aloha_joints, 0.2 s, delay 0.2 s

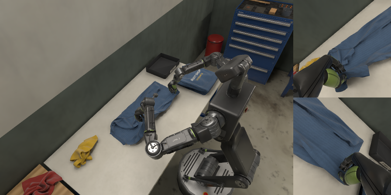R joints 79 44 -95 97 66 -69 58, 491 -191 59, -36 -1 -93, 93 0 -36, 1, tips 16 43 122, 21 58 125, 4 59 124, -12 55 122, -28 57 109. L joints 63 51 -59 109 58 -89 52, 485 232 159, -23 -2 -97, -97 -5 23, 1, tips 17 -42 122, 21 -57 125, 4 -58 124, -12 -55 122, -27 -57 109. Torso joints 437. Base. Camera -96 884 1294, 44 -53 -73, -80 -60 -6
[1.095, 0.897, -1.026, 1.906, 1.011, -1.560, 0.915, 0.01, 0.017, -0.042, 0.122, 0.021, -0.057, 0.125, 0.004, -0.058, 0.124, -0.012, -0.055, 0.122, -0.027, -0.057, 0.109, 1.372, 0.767, -1.666, 1.685, 1.150, -1.205, 1.017, 0.01, 0.016, 0.043, 0.122, 0.021, 0.058, 0.125, 0.004, 0.059, 0.124, -0.012, 0.055, 0.122, -0.028, 0.057, 0.109, 0.437, 0.000, 0.000, 0.000]

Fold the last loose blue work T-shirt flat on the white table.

[1.132, 0.806, -1.040, 1.693, 1.057, -1.519, 0.698, 0.00, 0.017, -0.049, 0.120, 0.021, -0.051, 0.122, 0.004, -0.057, 0.123, -0.012, -0.055, 0.122, -0.027, -0.057, 0.109, 1.374, 0.702, -1.651, 1.536, 1.268, -1.244, 0.898, 0.00, 0.016, 0.051, 0.119, 0.021, 0.053, 0.123, 0.004, 0.057, 0.123, -0.012, 0.055, 0.122, -0.027, 0.058, 0.109, 0.437, 0.000, 0.000, 0.000]
